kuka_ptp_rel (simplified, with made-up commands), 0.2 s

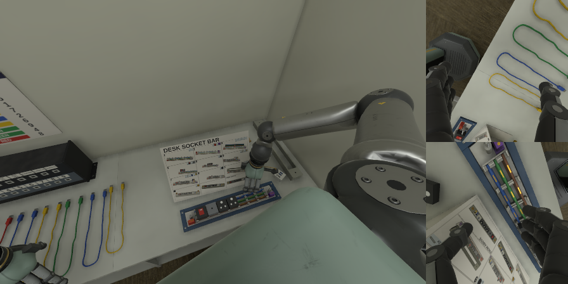R joints 71 73 -109 115 -56 -20 -15, 350 -374 119, 0 2 -100, -79 62 1, 75, tips 0 -47 145, 23 46 146, 0 46 146, -23 46 147. L joints 100 71 -124 117 -66 -7 -32, 401 382 211, -1 -1 -100, 96 26 -1, 126, tips 0 76 145, 23 -74 147, 0 -74 147, -23 -74 147. Torso joints 916. Base. Head -30 50. Camera 121 -39 839, 56 -32 -77, -50 -87 0

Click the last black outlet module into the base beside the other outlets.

R: PTP_REL {A1 0.76, A2 5.36, A3 2.18, A4 -3.79, A5 -1.13, A6 4.50, A7 0.86}
R: GRIP(75.8)
